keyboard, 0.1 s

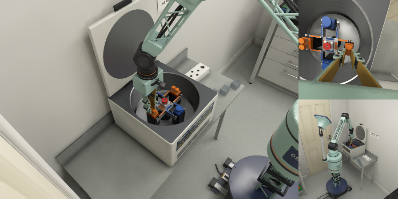R -52 925 722, 0 100 0, -67 0 -74, 21. Base. Camera 1167, -5 77 64, 100 6 0

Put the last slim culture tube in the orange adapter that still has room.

> z14
